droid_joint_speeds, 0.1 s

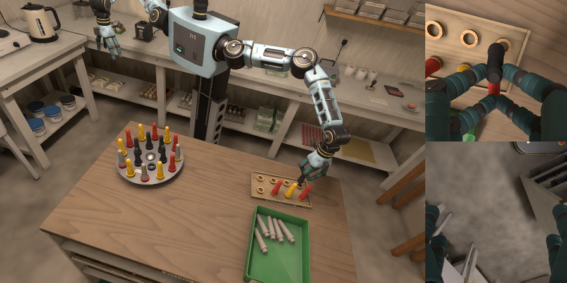R joints 28 120 -24 135 114 -77 -61, 309 -357 268, 0 0 -100, 0 100 0, 112, tips 19 -66 131, 19 66 131, -19 66 131, -19 -66 131. L joints 56 115 -95 68 -61 63 81, 136 739 122, 0 0 -100, -72 70 0, 9, tips 19 11 130, 19 -14 130, -19 -5 128, -19 5 128. Torso joints 793. Base. Camera 892 738 829, -60 -39 -70, -64 76 13

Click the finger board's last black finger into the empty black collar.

[0.00, 0.00, 0.02, 0.00, 0.01, -0.01, 0.01, 0.00, 0.000, 0.000, 0.000, 0.000, 0.000, 0.000, 0.000, 0.000, 0.000, 0.000, 0.000, 0.000, -0.06, 0.25, 0.42, 0.95, -0.41, 0.05, 0.76, 1.00, 0.000, 0.000, 0.000, 0.000, 0.000, 0.000, 0.000, 0.000, 0.000, 0.000, 0.000, 0.000, -0.003, 0.000, 0.000, 0.00]
